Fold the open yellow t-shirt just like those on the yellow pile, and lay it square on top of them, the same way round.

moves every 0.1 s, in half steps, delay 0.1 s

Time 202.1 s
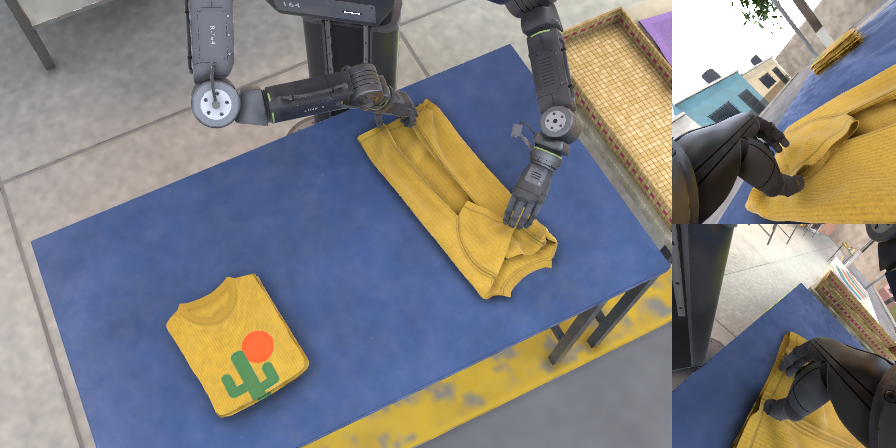C565 R521866489488599495590513542043t513512604i518567605m503567605r489568602l477570592e434811465 L581862427480592465544540580043t513488605i518433605m504433605r489433602l477431592e591811530

R496472501503506492500t500492500 L501470507507496496500t500508500i500492500e530464504
R494468497503508489500 L500464508509496494500e537454506
R493466496504512487500l500502499 L497462514511496494500e537450506
R490468493504516490500 L493462516516494493500e525462509
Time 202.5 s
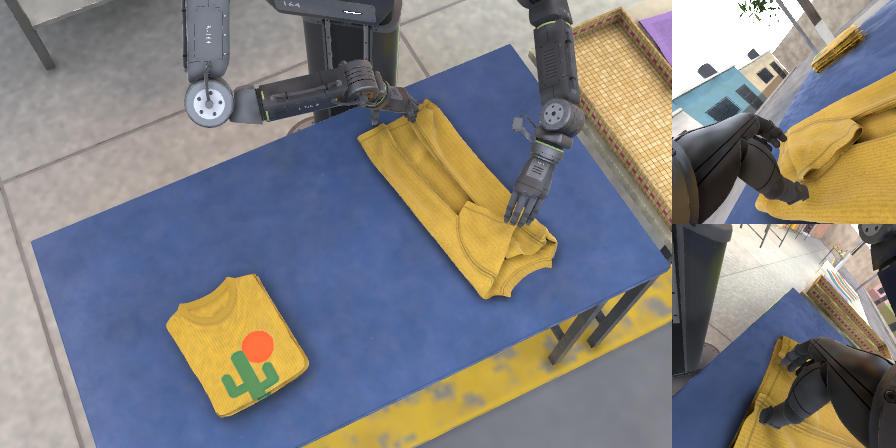C565 R521861488492600497592508539061t513503604i518576605m503576605r489576602l477576591e431810465 L582857428483594469543535583061t513497605i518424605m503424605r489423602l477424591e596805531

R490470490503522492500 L489466517518490493500e511478511
R486474483501526496500l501500500 L483470523523486492500e503486514
R482476476501530496500l501499501 L480472528524482490500
R475478466501530496500 L477476537527480490500
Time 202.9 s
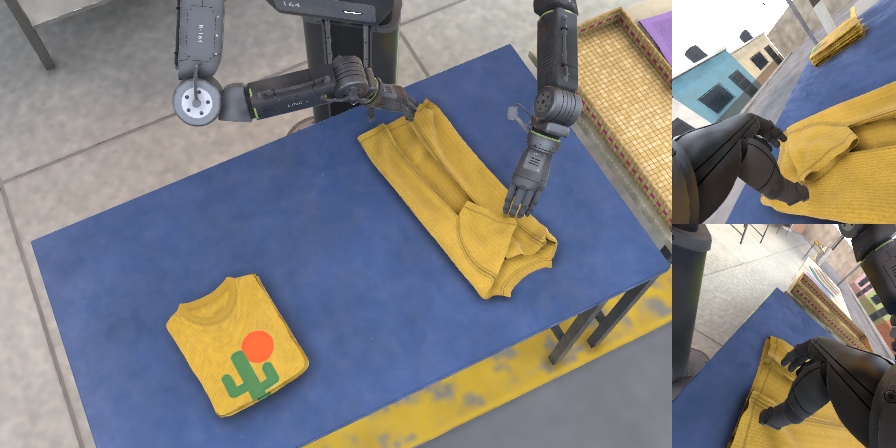C565 R519856486496600499596504527061t513502604i518576605m503576605r489576602l477578591e426811467 L580852431489597479540524589062t513498605i518424605m503424605r489423602l477424591e599800532

R472480460500530494500l500501500 L474478542527480490500
R472486457499528496500 L471484542524482490500
R475490460500524497500 L474488539521484490500
R479494467500518497500 L479492532517488492500
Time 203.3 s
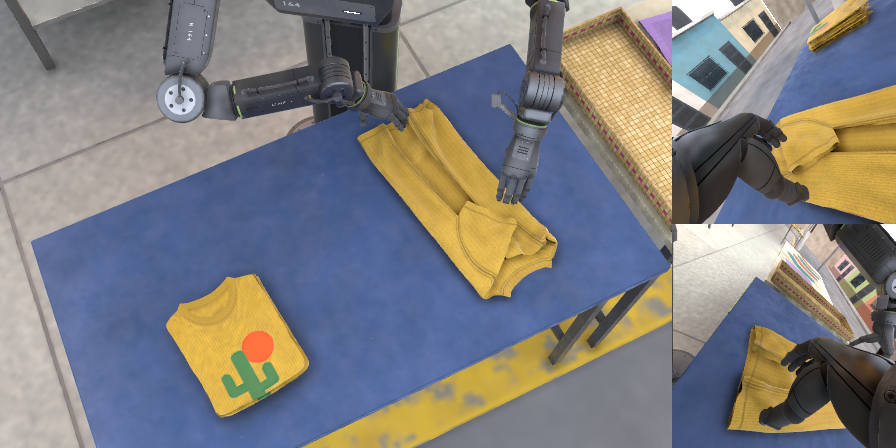C565 R515853479499600500600501509061t513502604i518576605m503576605r489576602l477578591e419811469 L576849439497600493530508595062t513498605i518424605m503424605r489423602l477424591e596800536

R485496476500512497500 L483494525513492496500
R490498487 L489496517
R494498494500504500500 L493498510504498499500
hold
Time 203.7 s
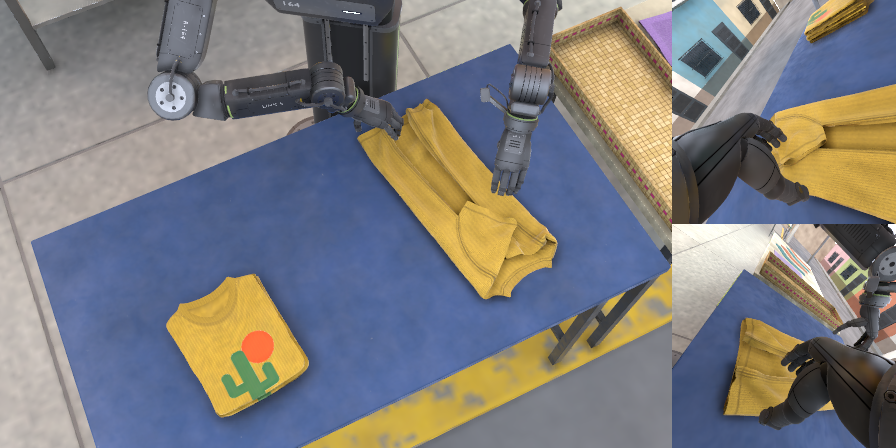C565 R512853475500600501600500503061t513502604i518576605m503576605r489576602l477578591e415810470 L574848443500600500526500597062t513498605i518424605m503424605r489423602l477424591e595801538

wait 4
L499500501
hold
L497500503
hold
hold
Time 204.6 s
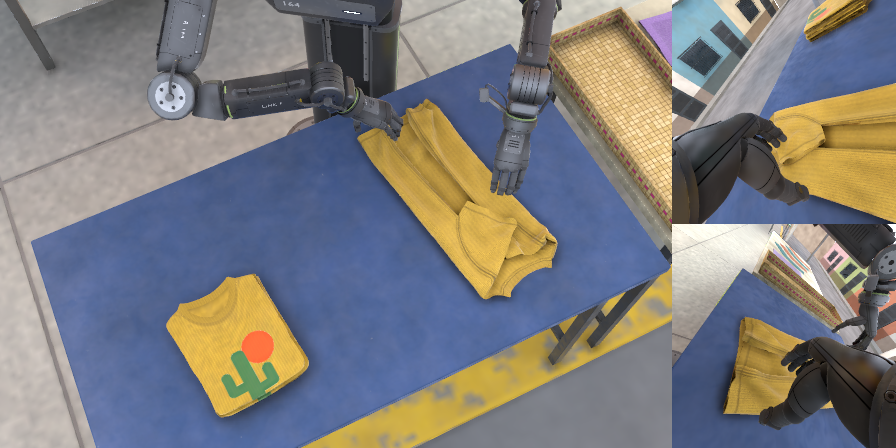C565 R512852475500600501600500502061t513502604i518576605m503576605r489576602l477578591e415810470 L574848443500600500526500597062t513498605i518424605m503424605r489423602l477424591e594802538

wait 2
R499500501 L497498500
R497500500 L497498497 B499500502
R496500499 L494498494500502500500 B499499503
R496500499500502500500 L493498493 B499499505
R494500497 L490498490 B498499506
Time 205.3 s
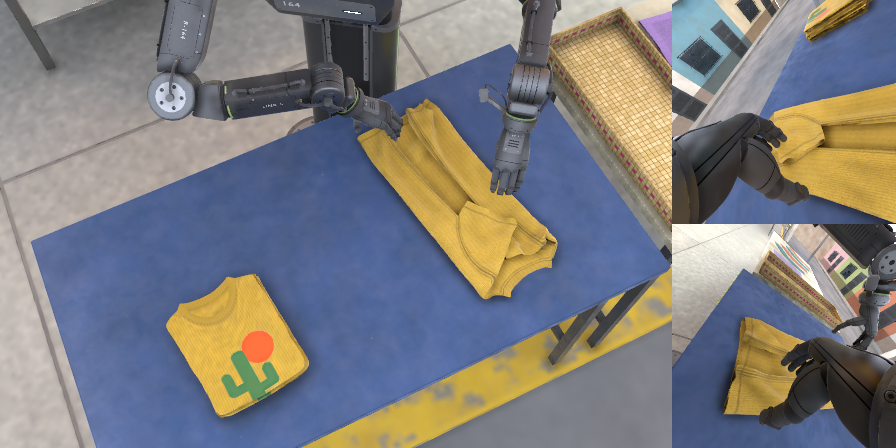C565 R512853475500600501600500502061t513502604i518576605m503576605r489576602l477578591e415810470 L574848443500600500525500597062t513498605i518424605m503424605r489423602l477424591e594802538

R493500493500504500500 L489500486500504500500 B497499507
R493498493499504499500 L490500484 B497499508
R492498491499506499500 L487498482499506501500 B497499509
R490498490500506500500 L485498479 B497499510
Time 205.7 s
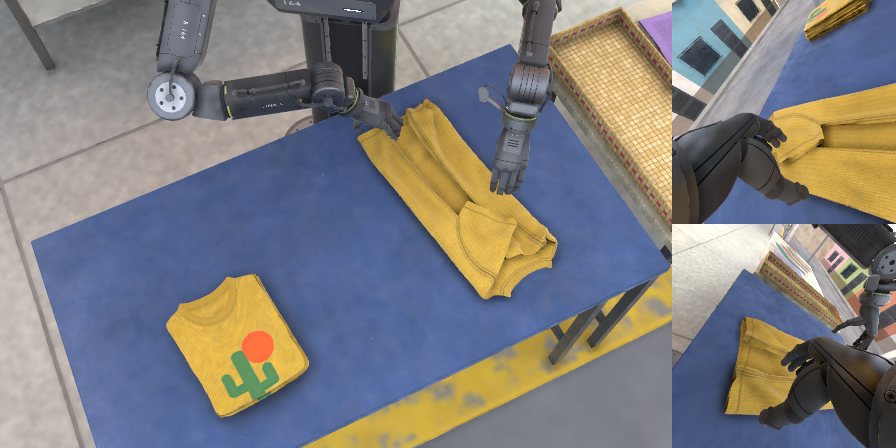C565 R512853475500600501600500502061t513502604i518576605m503576605r489576602l477578591e415810470 L574849443500600501525499597062t513498605i518424605m503424605r489423602l477424591e595803538

R489500489500506500500 L482498476500506500500 B496498511
R489500486500506500500 L480498474500506500500 B496498513
R487500487500506500500 L480498472499508499500 B496498514
R487498484500508500500 L479498470499508499500 B495498515
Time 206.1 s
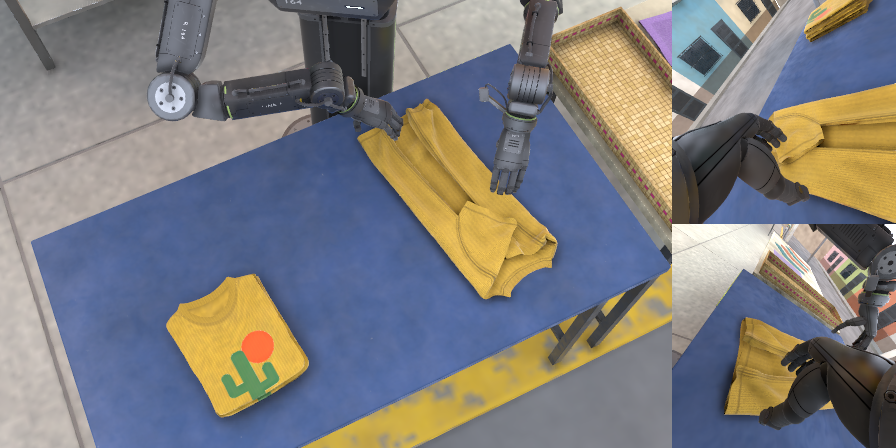C565 R512853475500600501600500502061t513502604i518576605m503576605r489576602l477578591e414810469 L574848443500600501525500597062t513498605i518424605m503424605r489423602l477424591e596805538

R486498483500508500500 L478498466500508500500 B494498516
R486498483499508501500 L476498464500508500500 B494498517
R485500482499508501500 L475498463500508500500 B495497517
R483500480500510500500 L473498459500510500500 B494497518
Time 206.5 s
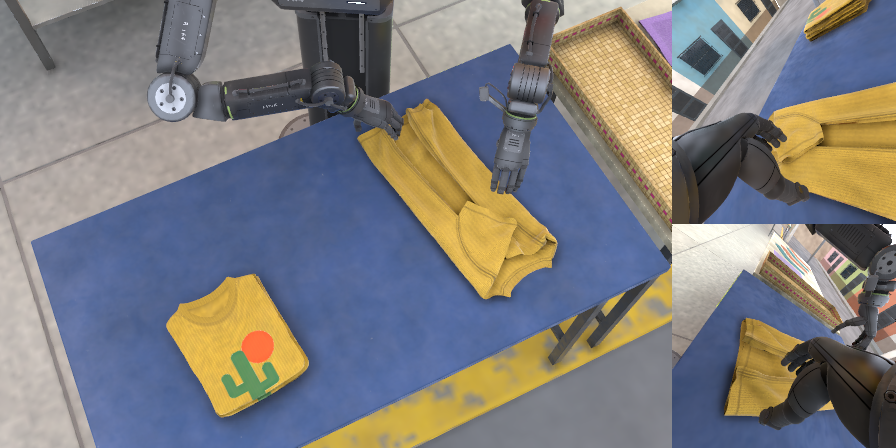C565 R512852475500600501600500502061t513502604i518576605m503576605r489576602l477578591e415809468 L574849444500600501525499597062t513498605i518424605m503424605r489423602l477424591e598807538

R482500479500510500500 L471498456500510500500 B494497520
R482498479499510499500 L469498457499510501500 B493497521
R483498477499510499500 L471498456499510501500 B493497521
R482500476500512500500 L469496455499512501500 B493497521
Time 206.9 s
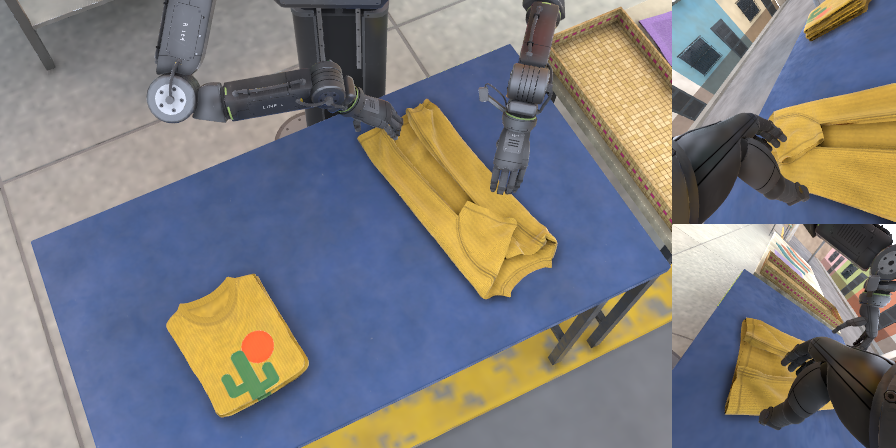C565 R512853475500600501600500503061t513502604i518576605m503576605r489576602l477578591e415808467 L574849443500600501525499597062t513498605i518424605m503424605r489423602l477424591e599809537

R479500476500512500500 L469496452499512499500 B493497522
R479500473500512500500 L466498449499512499500 B492497523
R480498474500512500500 L465498447500512500500 B492497524
R480498474500512500500 L464498449499512501500 B492496524
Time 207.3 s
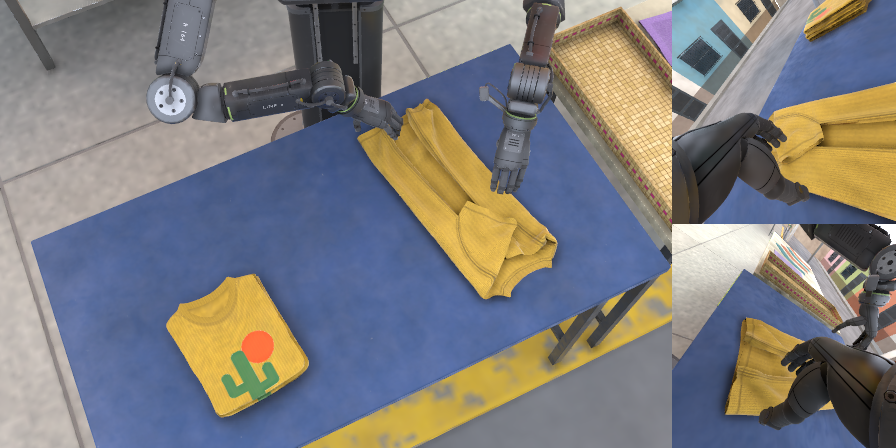C565 R512853475500600501600500502061t513502604i518576605m503576605r489576602l477578591e415808466 L574849444500600501525499597062t513498605i518424605m503424605r489423602l477424591e599811538

R479500473500512500500 L465498447499512501500 B492496524
R478500472499512499500 L464498446500512500500 B492497524
R478500472499512499500 L464496446500512500500 B492497525
R479498473500514500500 L464498446500512500500 B492496525
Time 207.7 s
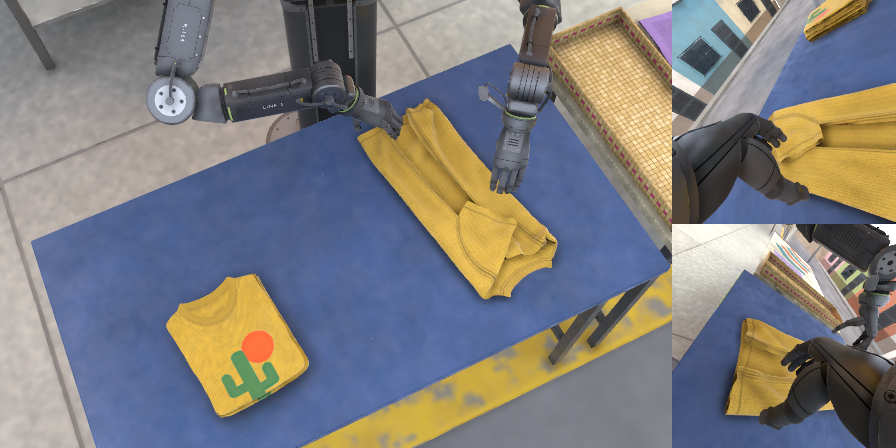C565 R512853476500600501600500503061t513502604i518576605m503576605r489576602l477578591e415807465 L574849444500600501525499597062t513498605i518424605m503424605r489423602l477424591e597813538

R478498472499514501500 L464498446497512500500 B492496525
R476498473499514501500 L462498445497514500500 B492496525
R478500472500512500500 L462498445497514500500 B492496525
R478500472500512500500 L464498443500514500500 B492496525
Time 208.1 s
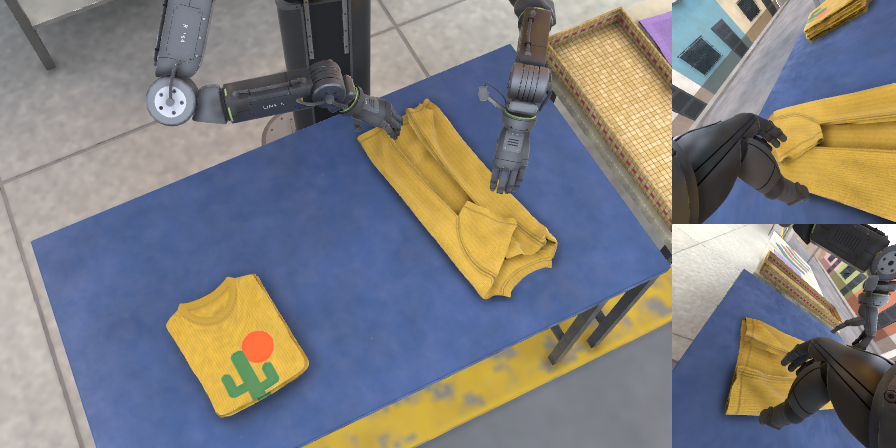C565 R512853476500600500600500502061t513502604i518576605m503576605r489576602l477578591e415806464 L573849444500600500525500597062t513498605i518424605m503424605r489423602l477424591e594816538

R478500472500512500500 L464496443500512500500 B492497525
R478500472500514500500 L464496443500512500500 B492497525
R479498473500512500500 L464498446500512500500 B492497525
R479498473500512500500 L464498446499512499500 B492496525
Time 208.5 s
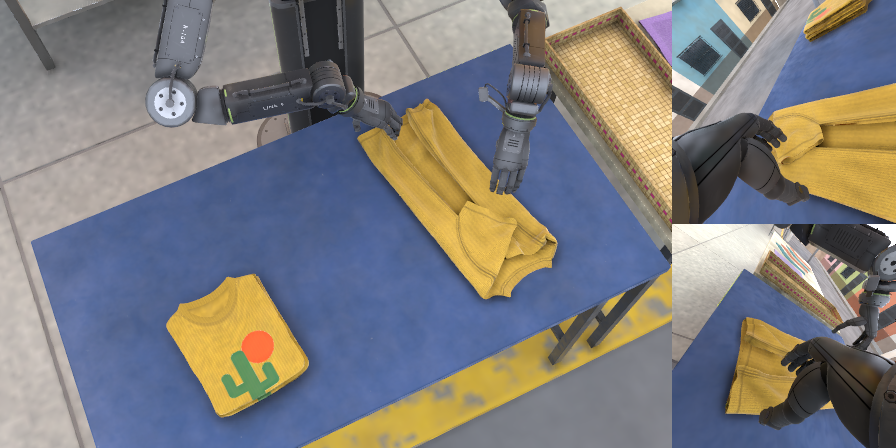C565 R512853475500600501600500502061t513502604i518576605m503576605r489576602l477578591e415805462 L573849443500600501525499597062t513498605i518424605m503424605r489423602l477424591e589818538

R479498473500512500500 L464498446497512500500 B492496524
R479500473500512500500 L465498447497512500500 B492496523
R479500473499512499500 L466498449500512500500 B492497523
R480500474499512499500 L468496450500512500500 B492497523
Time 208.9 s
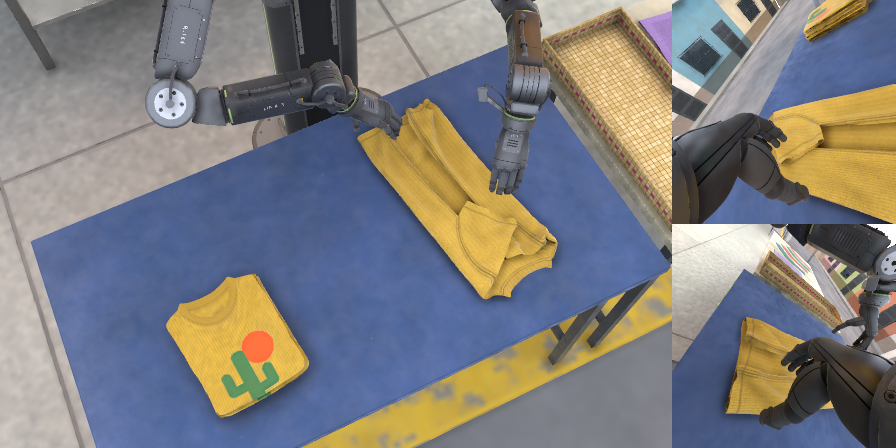C565 R512853475500600501600500502061t513502604i518576605m503576605r489576602l477578591e415803461 L573849443500600500525500597062t513498605i518424605m503424605r489423602l477424591e585818538

R482498476500512500500 L466498452500512500500 B493497522
R480498477500512500500 L468498453499512499500 B493497521
R480500477500510500500 L469498455499510499500 B493497520
R482500479500510500500e483488497 L471498456499510501500 B494497520
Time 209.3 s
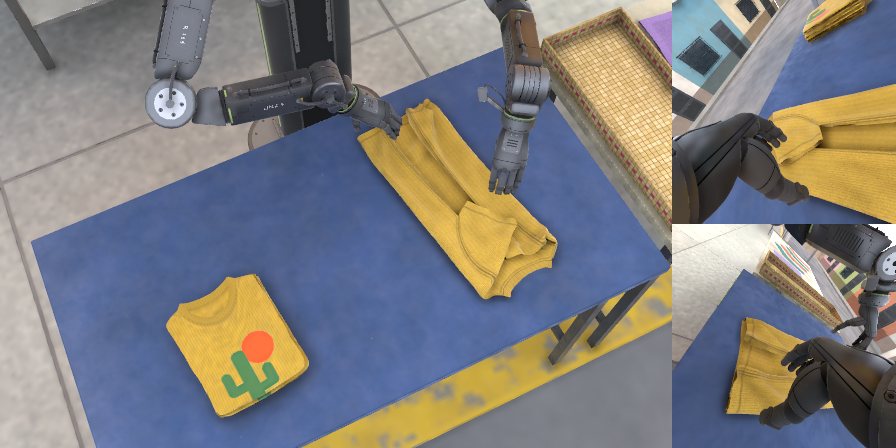C565 R512853475500600501600500502061t513502604i518576605m503576605r489576602l477578591e415802460 L573849443500600501526499597062t513498605i518424605m503424605r489423602l477424591e581818538

R485498479500510500500 L472496460499510501500 B494497519
R485498479500510500500 L473498459500510500500 B494498518
R486500480499508501500 L475498463499508499500 B494498517
R486500483499508501500 L476498464499508499500 B495498516
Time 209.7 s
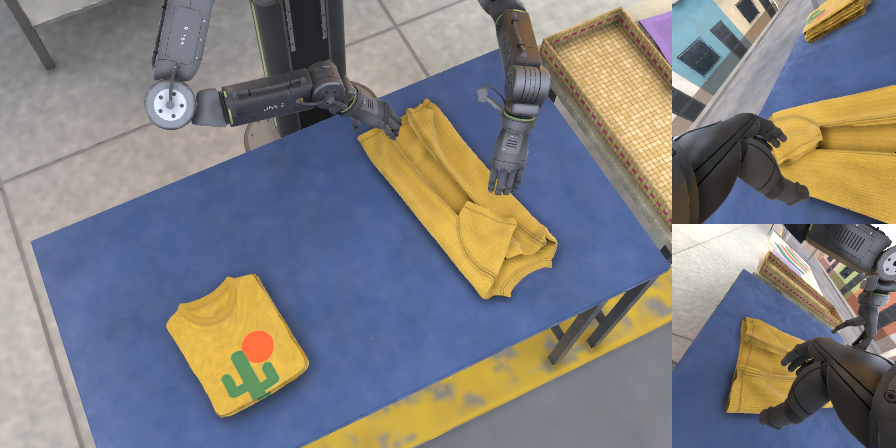C565 R512853475500600501600500502061t513502604i518576605m503576605r489576602l477578591e416800458 L573849443500600501526500597062t513498605i518424605m503424605r489423602l477424591e577817538

R487500484500508500500 L476498467500508500500 B495498515
R487500484500508500500 L478498469500508500500 B495498514
R487498484500508500500 L480498472499506501500 B496498513
R487498487 L483498474497506500500 B496498512
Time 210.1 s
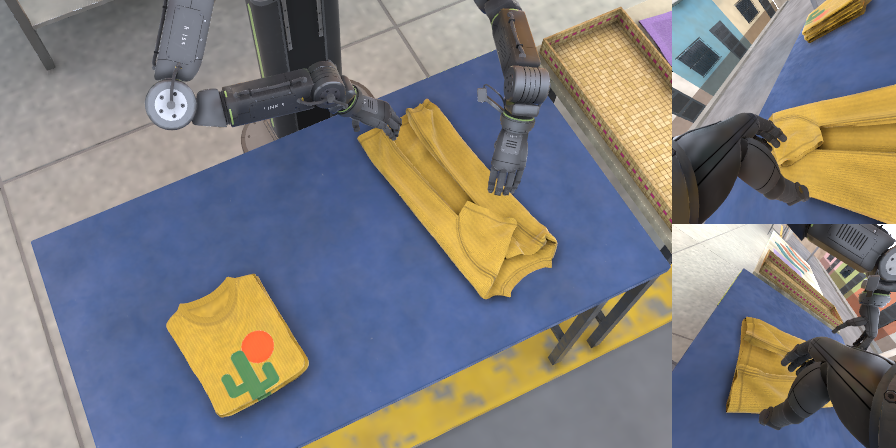C565 R511853475500600501600500502061t513502604i518576605m503576605r489576602l477578591e416800457 L572849443500600501526499596062t513498605i518424605m503424605r489423602l477424591e574815538

R492498489500506500500 L485498476500506500500 B496498511
R492500491 L485498479 B497498510
R492500491499504499500 L486498483500504500500 B498499508
R493500493499504499500 L489498483 B498499507
